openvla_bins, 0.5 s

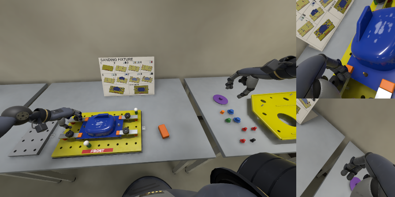R 381 -34 444, 0 69 72, -15 -71 69, 44, tips 15 17 124, 24 77 125, 6 76 125, -10 40 66, -21 39 60. L -418 140 574, 0 69 72, -53 61 -59, 42, tips 15 -20 124, 24 -74 126, 8 -79 126, -10 -40 66, -21 -39 59. Base. Head -14 46. Camera 599, 0 -69 -72

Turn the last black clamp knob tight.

128 128 128 128 128 128 116 128 128 128 128 128 128 128 128 128 128 128 128 128 128 128 100 121 135 128 128 128 99 128 128 128 128 128 128 127 131 127 128 128 128 128 128 128 128 128 128 128 128
